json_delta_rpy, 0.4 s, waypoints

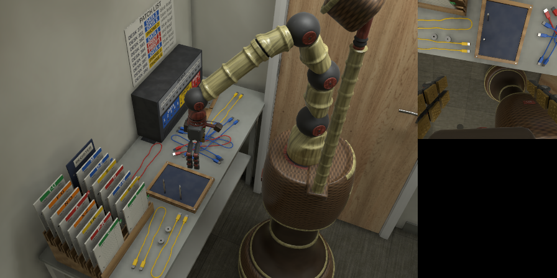R 450 215 1114, 0 0 -100, 0 -100 0, 132. Camera 165 1292 2308, 16 -69 -71, -98 -22 0

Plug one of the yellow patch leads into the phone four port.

{"arm": {"position": {"x": -0.2, "y": -3.7, "z": -82.2}, "rotation": {"roll": 0.1, "pitch": -0.1, "yaw": 0.0}}}
